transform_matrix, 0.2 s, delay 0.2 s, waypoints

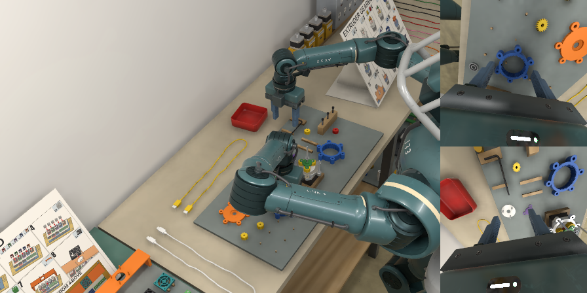R 565 -72 122, -1 1 -100, -100 -7 1, 60. L 415 149 55, 0 0 -100, 96 27 0, 78. Base. Camera -209 940 1193, 54 -50 -68, -74 -66 -10
right matrix: 0.073 -0.997 -0.008 0.565 -0.997 -0.073 0.007 -0.072 -0.007 0.007 -1.000 0.122; gripper: 0.060
left matrix: -0.265 0.964 0.002 0.415 0.964 0.265 -0.002 0.149 -0.003 0.002 -1.000 0.055; gripper: 0.078
base: 0.000 0.000 0.000

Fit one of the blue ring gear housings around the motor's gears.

right matrix: 0.074 -0.997 -0.007 0.565 -0.997 -0.074 0.006 -0.072 -0.007 0.007 -1.000 0.122
left matrix: -0.274 0.962 0.001 0.415 0.962 0.274 -0.004 0.150 -0.004 -0.001 -1.000 0.035
base: -0.001 0.000 0.000
